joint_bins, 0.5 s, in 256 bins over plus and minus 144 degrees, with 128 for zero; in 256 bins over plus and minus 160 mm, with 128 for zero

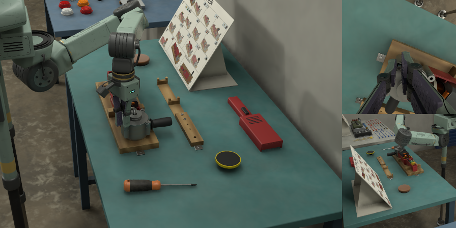R joints -22 104 66 129 64 99 46, 453 -238 103, 0 0 -100, -37 93 0, 8. Torso joints 619. Base. Camera 178 -1494 974, 26 79 -55, 95 -30 3

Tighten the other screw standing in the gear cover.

127 128 128 128 128 128 184 0 128 128 128 128
